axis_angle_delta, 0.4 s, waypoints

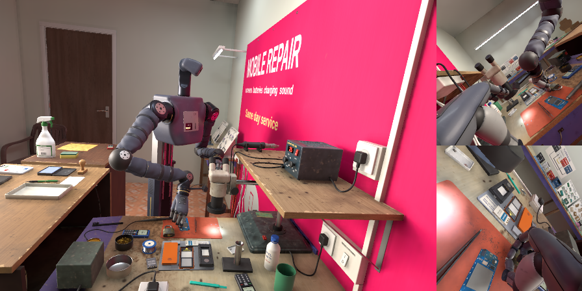R 365 -311 25, -14 -15 -98, 71 -70 0, 0, tips 17 39 106, 19 54 108, 6 44 68, -10 41 61, -21 40 55. L 309 -17 167, 32 -53 -79, -41 67 -62, 96, tips 15 12 123, 21 -106 124, 4 -106 125, -13 -107 122, -28 -104 102. Base. Camera 1062 -1046 630, -56 80 -21, 80 59 9

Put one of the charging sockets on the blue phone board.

right position: 0.0 0.0 -0.3; rotation: -0.22 0.47 -0.85 0.7; thumb: 0.0 0.2 -0.1; index: 0.0 -0.3 -0.2; middle: 0.0 0.0 0.1; ring: 0.0 0.0 0.0; little: 0.0 0.0 0.0
left position: 0.0 0.0 0.0
base: 0.0 0.0 0.0
